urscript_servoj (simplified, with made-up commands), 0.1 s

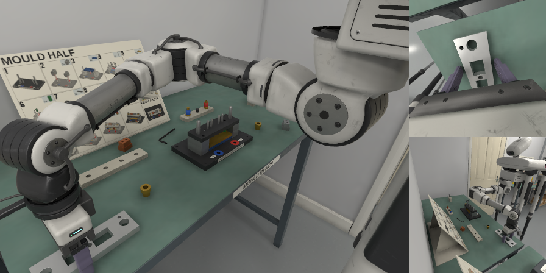R joints 1 91 -97 117 -91 83 23, 476 366 14, -1 0 -100, 100 5 -1, 72. Torso joints 673. Base. Camera 138 403 418, 60 -62 -51, -70 -71 4
servoj([0.0208, 1.5962, -1.6844, 2.0391, -1.5958, 1.4525, 0.3984])
rq_move(89)
set_torso([0.673])
set_base([0.000, 0.000, 0.0000])

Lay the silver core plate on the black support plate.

servoj([0.0206, 1.5954, -1.6854, 2.0386, -1.5967, 1.4518, 0.3984])
rq_move(181)
set_base([0.000, 0.000, 0.0001])
